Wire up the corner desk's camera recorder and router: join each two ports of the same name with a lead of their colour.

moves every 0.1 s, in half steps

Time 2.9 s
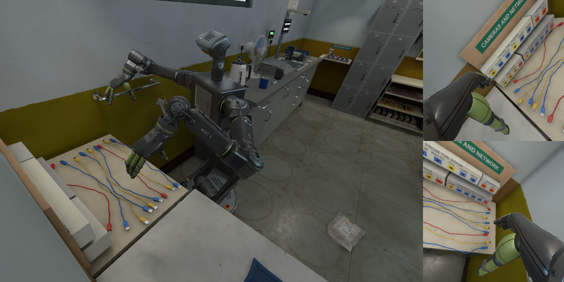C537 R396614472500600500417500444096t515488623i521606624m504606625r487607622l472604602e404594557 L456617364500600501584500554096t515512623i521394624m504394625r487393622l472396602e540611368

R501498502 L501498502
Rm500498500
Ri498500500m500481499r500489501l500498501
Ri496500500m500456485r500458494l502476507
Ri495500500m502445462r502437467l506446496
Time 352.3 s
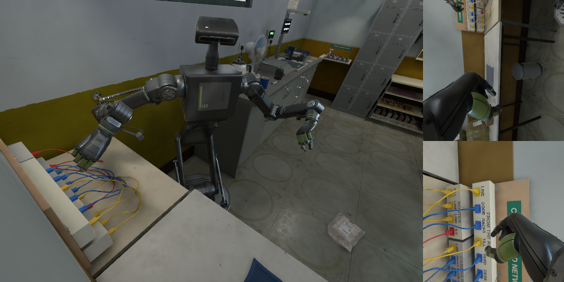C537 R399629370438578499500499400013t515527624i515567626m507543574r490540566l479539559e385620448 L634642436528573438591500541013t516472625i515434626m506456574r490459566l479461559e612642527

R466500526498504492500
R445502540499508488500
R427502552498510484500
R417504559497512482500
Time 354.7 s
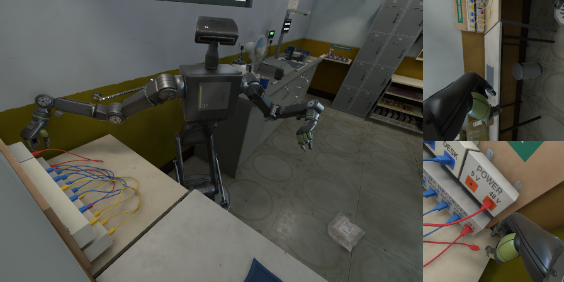C537 R312666426501600500459500409013t515527624i515567626m507543574r490540566l479539559e388631468 L634642436528573438591500541013t516472625i515434626m506456574r490459566l479461559e612642527

R497582490
R500566492
R500544494
R501520498
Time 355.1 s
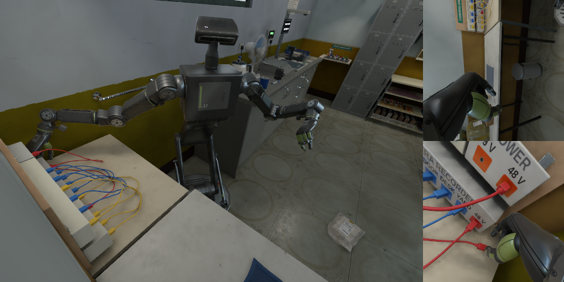C537 R311681425500600500459500409013t515527624i515567626m507543574r490540566l479539559e390634466 L634642436528573438591500541013t516472625i515434626m506456574r490459566l479461559e612642527

hold
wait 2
R501498498
hold
R502500499500498500500
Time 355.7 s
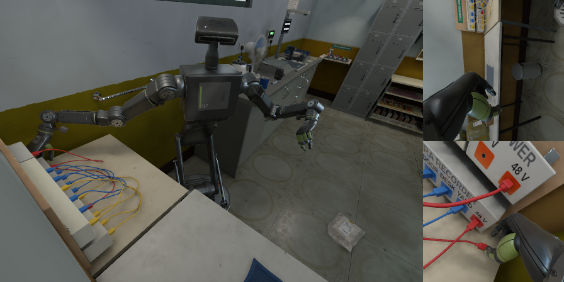C537 R311682425500600500459500409013t515527624i515567626m507543574r490540566l479539559e390634465 L634642436528573438591500541013t516472625i515434626m506456574r490459566l479461559e612642527

R502506501500492500500
R503512503501486502500
R505516505501484502500
R504518505500484500500
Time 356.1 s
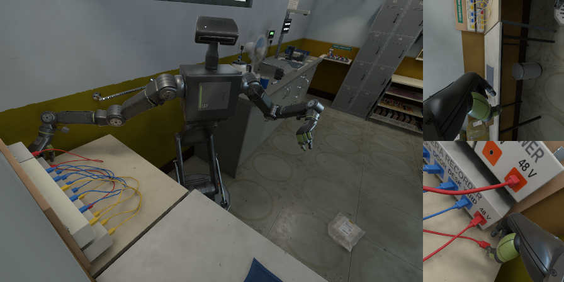C537 R312685426500600500467500406013t515527624i515567626m507543574r490540566l479539559e389632465 L634642436528573438591500541013t516472625i515434626m506456574r490459566l479461559e612642527

R503518503500486500500
R502518501500490500500
R502518499
R502516499
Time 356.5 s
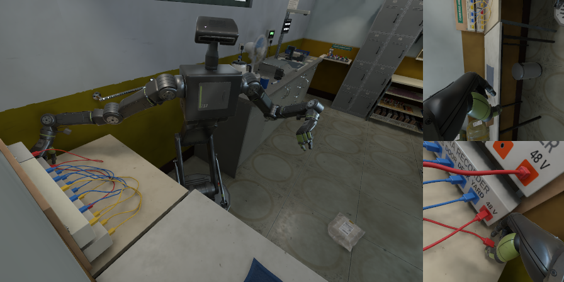C537 R312689427500600500475500403013t515527624i515567626m507543574r490540566l479539559e386628463 L634642436528573438591500541013t516472625i515434626m506456574r490459566l479461559e612642527

R502516499
R502510499
hold
hold
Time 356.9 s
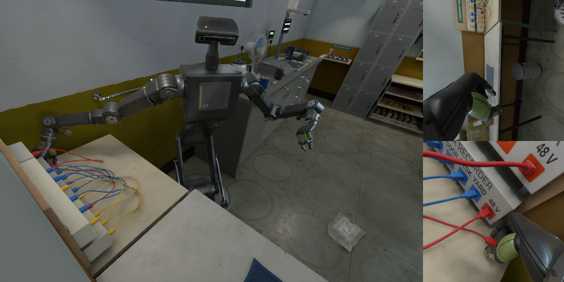C537 R312691427500600500475500403013t515527624i515567626m507543574r490540566l479539559e386627462 L634642436528573438591500541013t516472625i515434626m506456574r490459566l479461559e612642527

Rt500501500
hold
R502502499t500505500i500494500
R502498499
R501496498t500505500i501494500
Rt500504500i501494500
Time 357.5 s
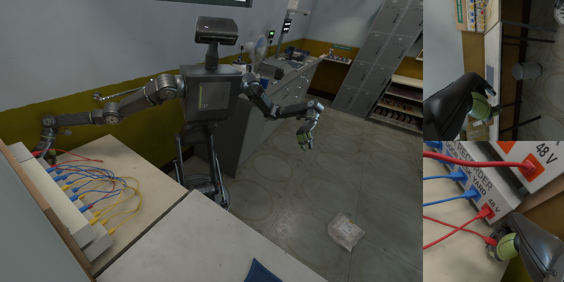C537 R312691427500600500475500403006t515531624i516561626m507543574r490540566l479539559e386628463 L634642436528573438591500541013t516472625i515434626m506456574r490459566l479461559e612642527

Rt500504500i501494500
Rt500501499i500497499
R508498506501496502500t500506498i500494497m500500499r500500499l500500499
R517498518501488502500t501511497i502490496m500500497r500500497l500500497
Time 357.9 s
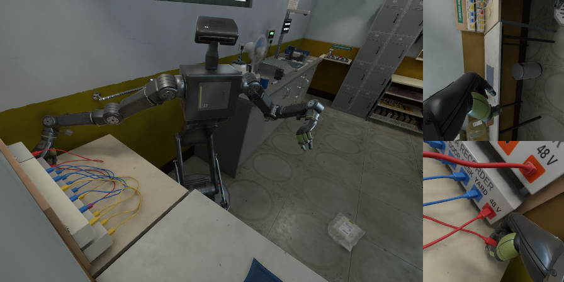C537 R313691428499600500477500403004t515532624i516558625m507543574r490540566l479539559e387629463 L634642436528573438591500541013t516472625i515434626m506456574r490459566l479461559e612642527

R524498526500484500500t501512496i502489496l501500497
R525498528500484500500m500500497r500500497
R519498522502488499500m500500497r500500497l501501498
Rt501511497m500500497l501500498
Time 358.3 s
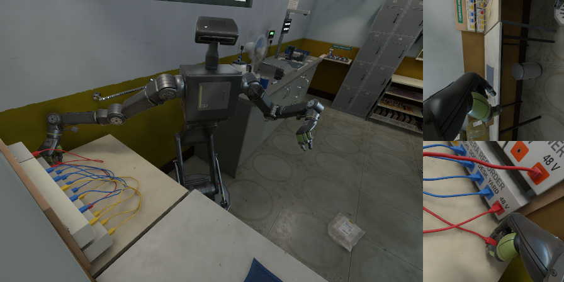C537 R317691433500600500487500401003t515533624i516558625m507543570r490540562l479540555e389632468 L634642436528573438591500541013t516472625i515434626m506456574r490459566l479461559e612642527

Rm500500497r500500497l500500498
Rm500500497l500500498
Rm500500497r500501497l500500498
hold
Rm500500497r500501498l500501498
